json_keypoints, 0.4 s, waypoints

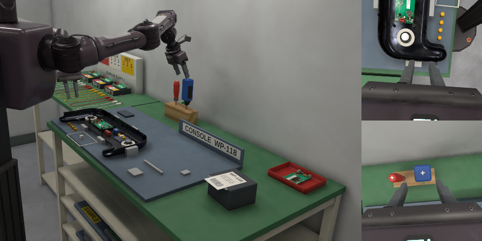R 687 -441 255, 34 -25 -91, -59 -80 0, 62. L 509 53 131, -20 -28 -94, -81 59 0, 30. Base. Camera -1024 -943 664, 90 26 -34, 29 -95 4
{"right": {"points": [646.0, -411.2, 363.6, 711.3, -408.4, 254.9, 662.6, -474.3, 254.9]}, "left": {"points": [533.2, 85.9, 243.6, 488.5, 67.6, 130.9, 529.2, 37.8, 130.9]}, "base": [0.0, 0.0, 0.000]}

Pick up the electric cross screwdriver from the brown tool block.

{"right": {"points": [648.5, -414.3, 354.6, 713.7, -411.5, 245.8, 665.1, -477.5, 245.9]}, "left": {"points": [533.1, 86.0, 243.5, 488.4, 67.7, 130.8, 529.1, 37.9, 130.7]}, "base": [-0.1, -0.2, 0.000]}
